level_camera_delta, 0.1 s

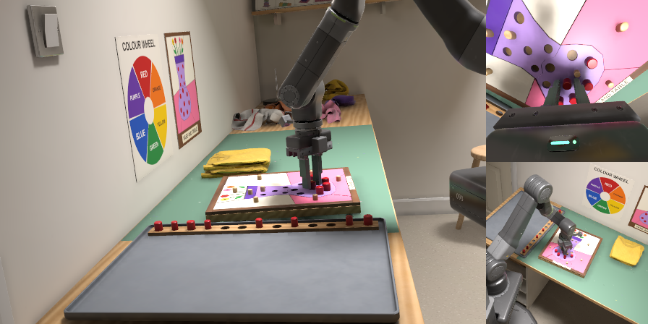R 131 373 1313, 0 100 -1, 78 1 63, 27. Base. Camera 420, -2 23 97, 99 10 0

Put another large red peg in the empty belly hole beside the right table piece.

R500486500500500500500 B500500500
